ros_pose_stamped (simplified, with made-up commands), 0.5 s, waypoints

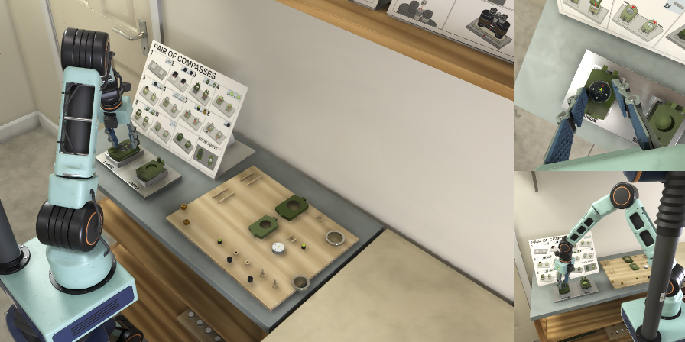R 401 405 74, 20 18 -96, 67 -74 1, 48. Base. Camera -271 -859 1147, 53 54 -65, 72 -69 2
pose: {position: {x: 0.4008, y: 0.4051, z: 0.0737}, orientation: {x: -0.924, y: -0.358, z: -0.128, w: 0.047}}
gripper: {position: 0.0475}
base: {forward: 0.0000, left: 0.0000, turn_left: 0.000}

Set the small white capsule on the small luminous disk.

pose: {position: {x: 0.4085, y: 0.3364, z: 0.0975}, orientation: {x: -0.942, y: -0.315, z: -0.114, w: 0.036}}
gripper: {position: 0.0565}
base: {forward: -0.0001, left: -0.0001, turn_left: 0.000}
